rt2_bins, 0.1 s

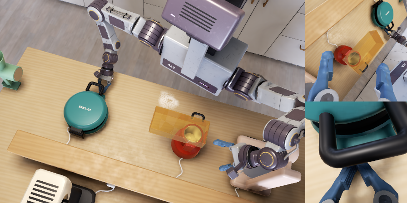R 237 -376 36, 73 18 -66, 24 -97 0, 0. L 365 245 470, 11 -58 -81, -61 -68 40, 72. Base. Camera 677 115 1322, -38 -17 -91, -53 85 6

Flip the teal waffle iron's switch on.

0 128 128 128 128 128 128 255 128 128 128 128 128 128 0 128 128 128
